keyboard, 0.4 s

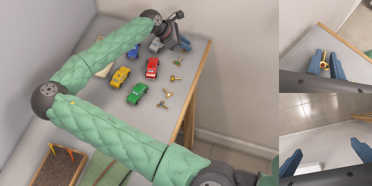R 478 1097 937, 0 100 0, -93 0 36, 110. L 102 1301 1156, 67 74 6, 9 0 -100, 20. Camera 2146, -5 81 58, 100 7 0

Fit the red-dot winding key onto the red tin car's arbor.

L> d1 f9 x8
